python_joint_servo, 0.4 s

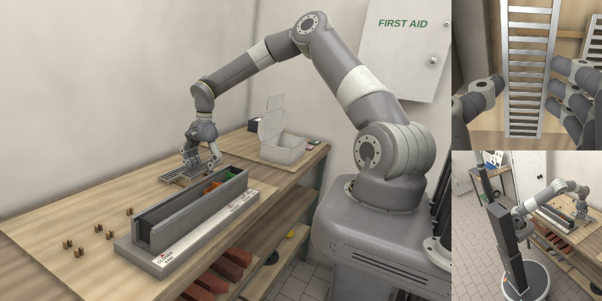R joints 43 51 39 87 -54 65 -8, 655 -182 101, 1 0 -100, 100 -5 1, 53, tips 0 -40 176, 30 37 178, 0 37 178, -30 37 178. Torso joints 828. Base. Camera 76 672 542, 46 -82 -35, -86 -51 7
arm.servo_j([0.751, 0.888, 0.684, 1.515, -0.944, 1.130, -0.142])
arm.gripper.move(0.053)
arm.move_thumb(0.000, -0.040, 0.176)
arm.move_index(0.030, 0.037, 0.178)
arm.move_middle(0.000, 0.037, 0.178)
arm.move_ring(-0.030, 0.037, 0.178)
torso.move(0.828)
base.move(0.000, 0.000, 0.000)

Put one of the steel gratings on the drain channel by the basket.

arm.servo_j([0.827, 0.672, 0.762, 1.766, -0.856, 1.093, -0.078])
arm.gripper.move(0.039)
arm.move_thumb(0.000, -0.020, 0.171)
arm.move_index(0.030, 0.026, 0.176)
arm.move_middle(0.000, 0.026, 0.176)
arm.move_ring(-0.030, 0.026, 0.176)
base.move(0.000, 0.000, 0.001)
